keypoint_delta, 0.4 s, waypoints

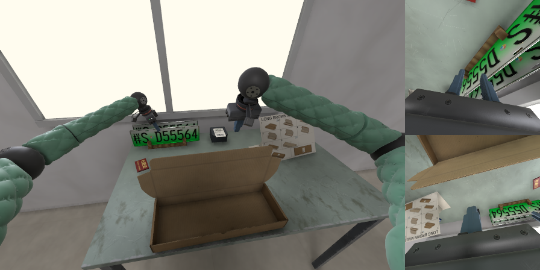R 140 308 514, -4 94 34, -99 1 -16, 0. L -289 481 809, 28 94 19, -49 -3 87, 36. Base. Camera 1535, 0 55 83, 100 0 0

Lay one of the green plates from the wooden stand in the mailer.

R502500501499501499499501499 L537501592522504473484501460 B500500500
